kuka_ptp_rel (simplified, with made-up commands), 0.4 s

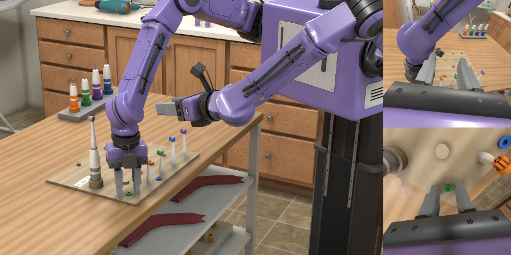R joints 116 1 16 76 -10 -49 -32, 575 -155 24, 0 0 -100, -93 37 0, 32. L joints 128 16 36 107 95 -40 38, 489 -97 242, 15 -96 -25, -99 -15 -1, 42. Torso joints 785. Base. Camera 1300 1019 742, -57 -73 -37, -79 62 0

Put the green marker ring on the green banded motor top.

R: PTP_REL {A1 -0.20, A2 0.00, A3 0.06, A4 -0.29, A5 0.10, A6 -0.25, A7 -0.02}
R: GRIP(19.3)
L: PTP_REL {A1 -0.09, A2 -0.10, A3 -0.01, A4 -0.20, A5 -0.09, A6 -0.04, A7 0.18}
